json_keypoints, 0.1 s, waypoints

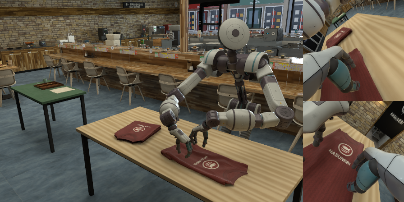R 832 80 71, -1 0 -100, 1 100 0, 51, tips 22 22 154, 30 93 155, 6 94 155. L 652 78 72, -1 0 -100, 1 100 0, 50, tips 21 -23 153, 30 -93 155, 6 -94 155. Base. Camera 2004 1026 909, -66 -69 -30, -72 70 -4
{"right": {"points": [832.5, 79.8, 190.9, 831.5, 44.8, 70.8, 832.1, 115.7, 71.1], "thumb": [21.7, 22.2, 153.7], "index": [29.6, 93.5, 154.7], "middle": [5.9, 93.7, 154.6]}, "left": {"points": [652.7, 78.0, 191.5, 652.4, 113.6, 71.6, 651.7, 43.2, 71.4], "thumb": [21.4, -22.6, 153.0], "index": [29.7, -93.3, 154.7], "middle": [6.0, -93.5, 154.7]}, "base": [0.0, 0.0, 0.000]}

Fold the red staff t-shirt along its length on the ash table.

{"right": {"points": [833.0, 79.8, 186.8, 832.0, 44.9, 66.6, 832.6, 115.8, 66.9], "thumb": [21.7, 22.5, 153.7], "index": [29.8, 94.3, 154.8], "middle": [5.9, 93.7, 154.8]}, "left": {"points": [652.8, 78.4, 187.2, 652.2, 114.9, 67.5, 651.5, 43.8, 66.9], "thumb": [21.3, -22.7, 152.9], "index": [29.8, -92.7, 154.8]}, "base": [-0.1, 0.2, 0.000]}
